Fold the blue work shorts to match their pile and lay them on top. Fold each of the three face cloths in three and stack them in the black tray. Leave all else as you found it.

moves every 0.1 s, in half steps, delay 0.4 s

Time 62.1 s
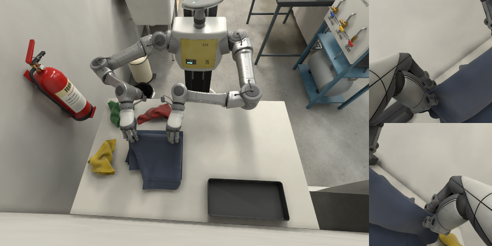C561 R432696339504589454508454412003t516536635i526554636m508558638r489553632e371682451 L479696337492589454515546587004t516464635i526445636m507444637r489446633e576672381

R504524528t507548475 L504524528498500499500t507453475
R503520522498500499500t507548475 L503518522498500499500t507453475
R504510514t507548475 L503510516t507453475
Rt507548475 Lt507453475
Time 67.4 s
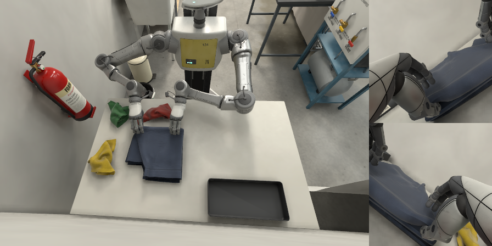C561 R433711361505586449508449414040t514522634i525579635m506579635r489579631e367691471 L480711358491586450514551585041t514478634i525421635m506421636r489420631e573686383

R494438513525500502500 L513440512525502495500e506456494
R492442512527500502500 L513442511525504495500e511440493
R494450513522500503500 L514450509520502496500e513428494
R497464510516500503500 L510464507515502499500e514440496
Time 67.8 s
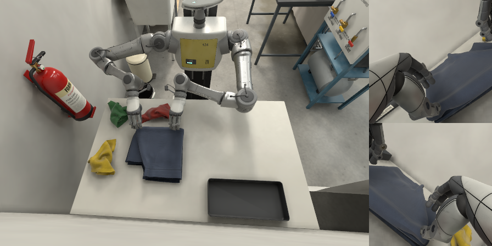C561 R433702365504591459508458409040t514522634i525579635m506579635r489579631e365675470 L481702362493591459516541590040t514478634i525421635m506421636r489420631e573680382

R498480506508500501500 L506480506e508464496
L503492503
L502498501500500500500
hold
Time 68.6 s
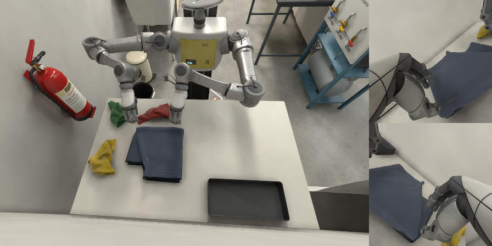C561 R431691367503597474509474404040t514522634i525579635m506579635r489579631e365661468 L483691364495597474519526595040t514478634i525421635m506421636r489420631e576666380

R486498504508470502500t501513497i499493499m500496499 L495500536505508497500t500495499i500503500m500503500e502456501
R484496503508466502500t499500500i499500500m500500501 L494498540507510498500t499506501i501498501m500499501e497456503
R484498503508464502500i500502501m500500501 L493502542509510499500e495476503
R484496503507464504500 L494500540509508499500t499504501
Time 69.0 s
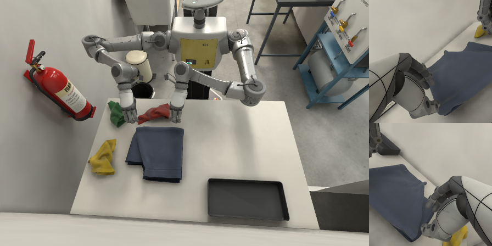C561 R429692367504597477519477405034t515526634i525576635m506577635r489577631e365657471 L483692367495597477522524595027t516469633i524427634m506425635r489423631e576662381

R488496505507464504500 L492502539507508498500
R488496505507464504500 L490500539507508498500
R490496505507466504500 L490502539507508498500e485492501
R492498506507466504500 L490502537507506498500e487478502
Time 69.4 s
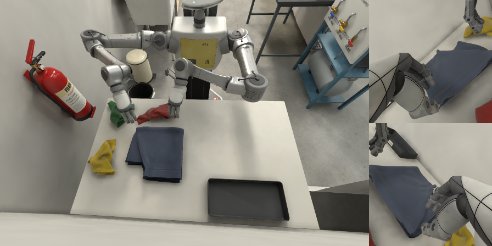C561 R426692368507599484542483411033t515526634i525576636m506576636r489576631e365653474 L481692376495598482528519594033t515474634i525425635m506424635r489423631e576656381

R494496506505466504500 L490504537507506498500e486470504
R496496507503466503500 L488504536505506497500e482480503
R498498508503466503500 L487506536504506499500e480492502
R498500508503466505500 L487506534504504499500
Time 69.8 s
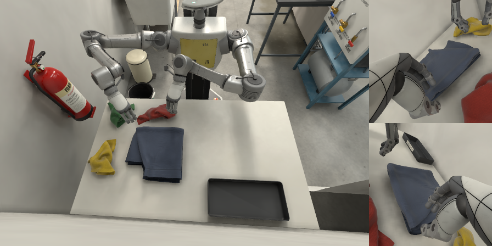C561 R424692369507599490561487421034t515526634i525576636m506576636r489576631e365653472 L479693382495599486533515593034t514474634i525425635m506424635r489423631e573655381

R499502508503466505500 L487508534505504497500
R499504510503466505500 L485512533505504497500
R501506511503466505500 L483516532504504499500
R501510511503466505500 L483520532504504499500
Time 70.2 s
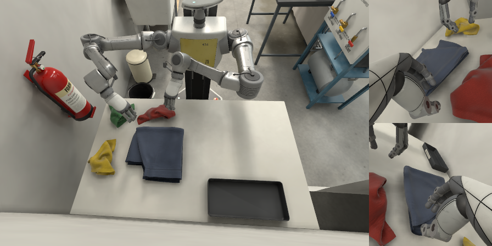C561 R422691370507600494578491438034t515526634i525576636m506576636r489576631e366655468 L476694389496599490536511592034t514474634i525425635m506424635r489423631e570651382

R501512511503466505500e508514469 L482524530504504499500
R500514513503464505500 L482528530504504499500
R501516515501464504500 L480530529504504499500
R501518515501464503500 L480532529
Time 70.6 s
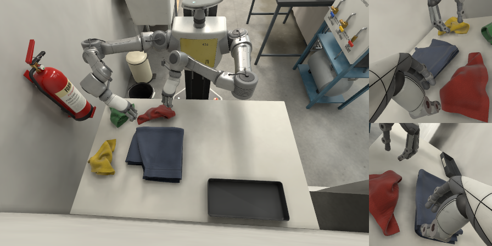C561 R422693372505600497592495462034t515526634i525576636m506576636r489576631e367659461 L472698397497600493539507592034t514474634i525425635m506424635r489423631e563652382

R503518516501464503500 L478532529503502499500
R501518515501466504500 L479532527503502499500
R504516514501470504500 L483528522503502499500e475512505
R503512511501476503500 L488522519e479500506
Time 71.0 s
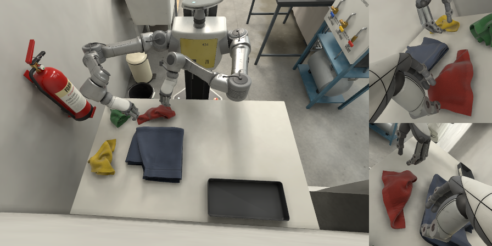C561 R421697375503600499599497486034t515526634i525576636m506576636r489576631e368662456 L468704402498600496542504591034t514474634i525425635m506424635r489423631e557656383

R503508509501484503500 L492514512e489490503
L496506507
hold
R502498501500500500500
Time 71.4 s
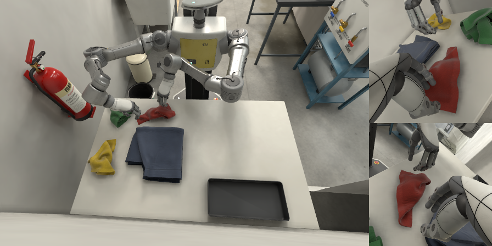C561 R421701377501600500600499508034t515526634i525576636m506576636r489576631e369666452 L464710407499600498543502590034t514474634i525425635m506424635r489423631e551659384

R502498501
L502502501
L502512501
L500524500
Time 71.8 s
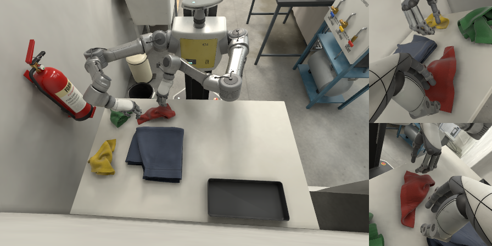C561 R421701378500600500599500511034t515526634i525576636m506576636r489576631e370666452 L463711408499600498543502590034t514474634i525425635m506424635r489423631e550658384

L498534499
L498538499
L500536500
L502532501
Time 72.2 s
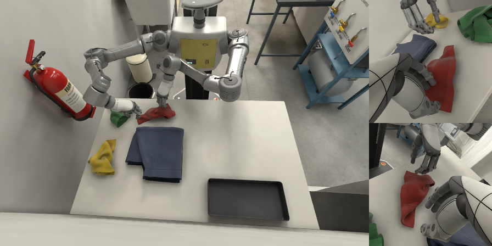C561 R421701378500600500599500511034t515526634i525576636m506576636r489576631e370666452 L463714407499600498543502590034t514474634i525425635m506424635r489423631e550659384

L501528503
L501522503
L501518503
L502516501
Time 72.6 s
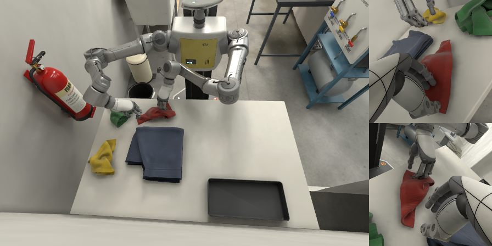C561 R421701378500600500599500511034t515526634i525576636m506576636r489576631e370666452 L462722407499600498543502590034t514474634i525425635m506424635r489423631e549665384

hold
L503514503
Li500498501
hold
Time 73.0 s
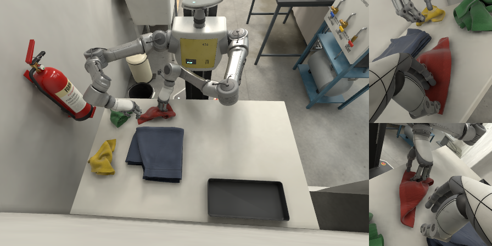C561 R421701378500600500599500511034t515526634i525576636m506576636r489576631e370666452 L462724407499600497543503590034t514474634i525425635m506425635r489423631e549667384

Lm501499501r500501501
hold
L502512501t500497500i500502500m500502500r500502500
Lt501495500i500504500m500504500r500505500
L501512498m500504500r500506500
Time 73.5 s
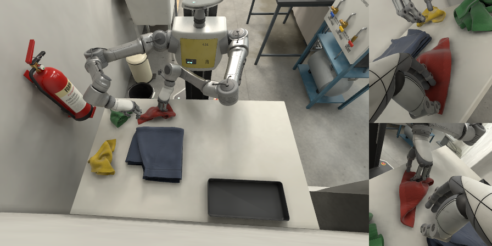C561 R421701378500600500599500511034t515526634i525576636m506576636r489576631e370666452 L462725407498600496543505590033t514474634i525425635m507425635r489424632e549667384

Lt501496500i500504500m500504500r500505500
L502512501t501496500m500504500r500506500
L502512501i500503500r500506500
L503512499t501496500i500498500m500504500r500506500
L503512499m500504501r500506500
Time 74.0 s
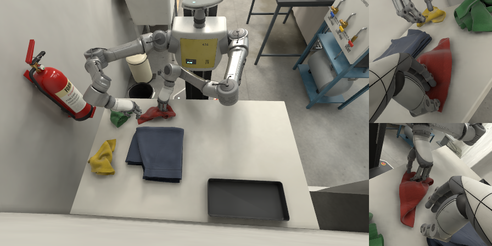C561 R421701378500600500599500511034t515526634i525576636m506576636r489576631e370666451 L461725406498600496543504590024t515469634i525429635m506429635r489430632e549667384

L503512499t501496500i500497501r500506500
L503512499t501496500i500496501m500504500r500506500
L503512499m500505500r500506499
Lt501496500m500505500r500506499
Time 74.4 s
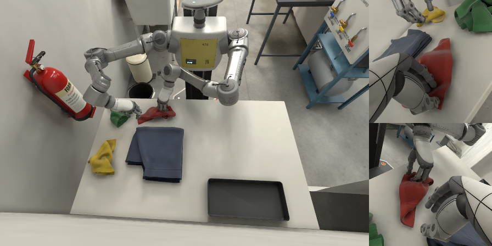C561 R421701378500600500599500511034t515526634i525576636m506576636r489576631e370666452 L461725406498600496543504590017t516465634i525431634m506433635r489437632e549667384

Lm500505500r500506500
Lt501496500i501494502m500505500
Lt501496500m500505500
Lt501495500m500500499
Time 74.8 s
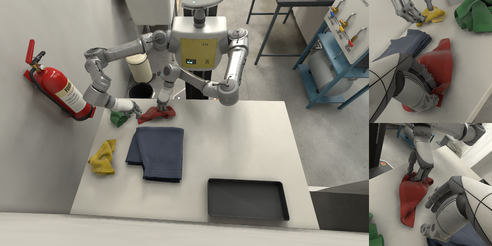C561 R421701378500600500599500511034t515526634i525576636m506576636r489576631e370666452 L461725405498600497543504590010t517461634i524432633m506437635r489445631e549667384

Lt501495500m500500499
Lt501494500
Lt501493500
L504508501t501492497i500498501m500502499r500490500e500498500
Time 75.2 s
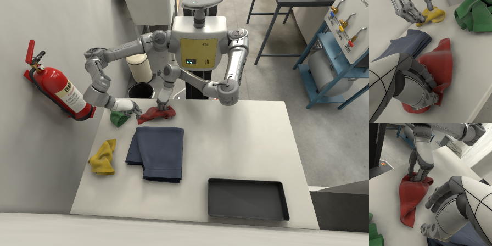C561 R421701378500600500599500511034t515526634i525576636m506576636r489576631e370666451 L461725405498600497543504590007t517459635i524432634m507439636r489449632e550667384

L504498501t503475489i499508499m500508497r500491500e498488499
L504488501t505461478i498517494m499513494e499486497
L504472501t506457474i498521492m499516493
L506458502t506459474
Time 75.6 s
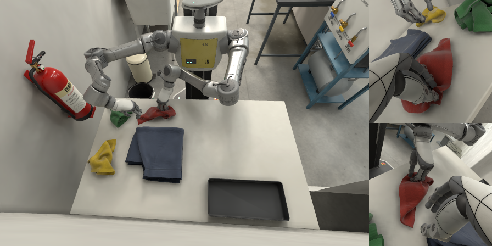C561 R421701378500600500599500511034t515526634i525576636m506576636r489576631e370666451 L461725405498600497543504590005t517456636i525431634m507438636r489448632e550667384

L508448502t506459474
L510448501t506459475
L512448502t506459475
L513448504t506459475
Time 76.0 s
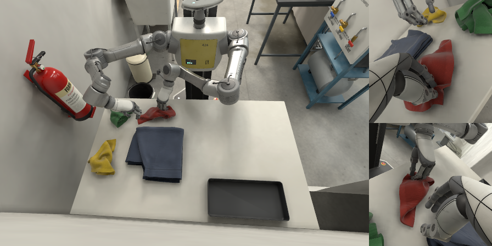C561 R421701377500600500599500511034t515526634i525576636m506576636r489576631e370666451 L461720405499600498543503590000t518451634i525433634m507437636r489440632e550663384

L517448507t506459475
L518450508t506459475
L520454511t506459475e515468499
L518460508t506459475e513472500
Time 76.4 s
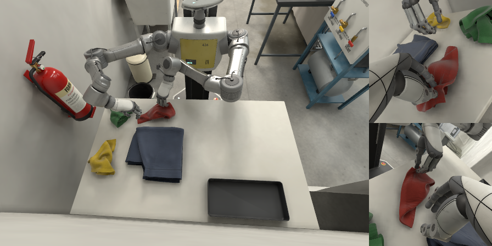C561 R421701378500600500599500511034t515526634i525576636m506576636r489576631e370666452 L463710405499600498543503590000t518451634i525433634m507437637r489440632e552657384

L517468507t506459475e513476500
L513478506t506459475e508488501
Lt506459475
Lt506459475
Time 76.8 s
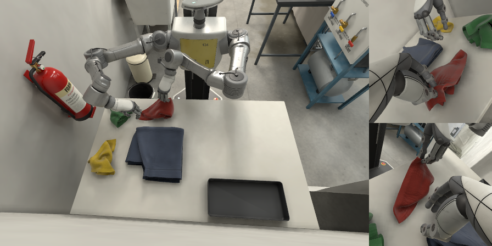C561 R421701378500600500599500511034t515526634i525576636m506576636r489576631e370666452 L467700407499600498543503590000t518451634i525433634m507437637r489440632e555651384

Lt506459475
Lt506459475
Lt506459475
Lt506459475
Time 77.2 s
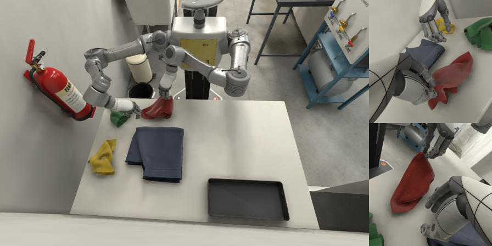C561 R421701378500600500599500511034t515526634i525576636m506576636r489576631e370666452 L468698407499600498543503590000t518451634i525433634m507437637r489440632e556649384

Lt506459475
L501500503t506459475
Lt506459475
Lt506459475
Lt506459475
R503498503 Lt506459475
R503504511 Lt506459475
R503510522501502498500 Lt506459475
R504516535501506498500 Lt506459475
R504522545499508496500 Lt506459475
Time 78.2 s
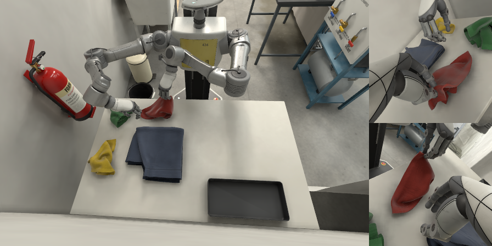C561 R421701378500600500599500511034t515526634i525576636m506576636r489576631e370666452 L468698407499600498543502590000t518451634i525433634m507437637r489440632e555649384

R505528550499508496500 Lt506459475
R505532550502508494500 Lt506459475
R504530541501506496500e490484543 Lt506459475
R504530533501504496500 Lt506459475
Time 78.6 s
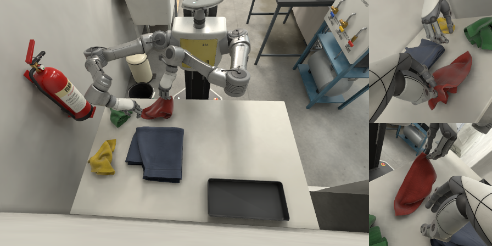C561 R422704382501600500600499509034t515526634i525576636m506576636r489576631e367665459 L468698407499600498543502590000t518451634i525433634m507437637r489440632e555649384

R503528522 Lt506459475
R501530515 Lt506459475
R501528509 Lt506459475
R502528507 Lt506459475
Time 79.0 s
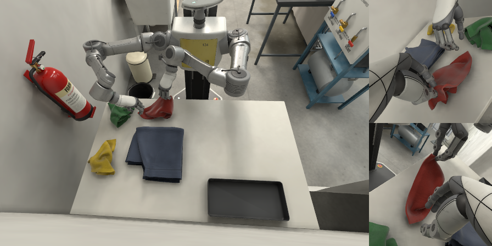C561 R422711391504600500600496504034t515526634i525576636m506576636r489576631e365662468 L468698407499600498543502590000t518451634i525433634m507437637r489440632e556649384

R503526505 Lt506459475
R503524503 Lt506459475
R501522503498502499500 Lt506459475
R501520503 Lt506459475
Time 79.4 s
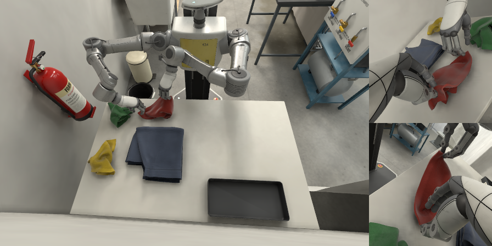C561 R423717394505600501600495503034t515526634i525576636m506576636r489576631e365663470 L468698407499600498543502590000t518451634i525433634m507437637r489440632e556649384

R501518503 Lt506459475
R503512503 Lt506459475
R501506503 Lt506459475
Lt506459475
